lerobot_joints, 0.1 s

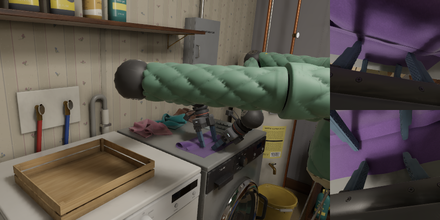R joints 96 22 -121 139 -143 90 -53, 537 0 17, 64 0 -77, -2 -100 -1, 70. L joints 91 29 -107 112 107 -78 76, 589 4 19, -37 0 -93, -2 -100 1, 89. Torso joints 651. Base. Camera 35 944 449, 64 -72 -26, -74 -67 4
{"right_j1.pos": 95.9, "right_j2.pos": 22.1, "right_j3.pos": -120.7, "right_j4.pos": 138.6, "right_j5.pos": -142.9, "right_j6.pos": 89.6, "right_j7.pos": -52.8, "right_grip.pos": 63, "left_j1.pos": 91.4, "left_j2.pos": 29.3, "left_j3.pos": -106.6, "left_j4.pos": 111.6, "left_j5.pos": 106.8, "left_j6.pos": -78.4, "left_j7.pos": 76.3, "left_grip.pos": 81, "t1.pos": 650.9, "forward.pos": 0.0, "left.pos": 0.0, "turn_left.pos": 0.0}

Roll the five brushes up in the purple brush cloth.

{"right_j1.pos": 95.7, "right_j2.pos": 22.3, "right_j3.pos": -120.7, "right_j4.pos": 138.4, "right_j5.pos": -143.2, "right_j6.pos": 89.2, "right_j7.pos": -52.8, "right_grip.pos": 63, "left_j1.pos": 91.4, "left_j2.pos": 29.3, "left_j3.pos": -106.6, "left_j4.pos": 111.5, "left_j5.pos": 106.8, "left_j6.pos": -78.5, "left_j7.pos": 76.2, "left_grip.pos": 81, "t1.pos": 650.6, "forward.pos": 0.0, "left.pos": 0.0, "turn_left.pos": 0.0}
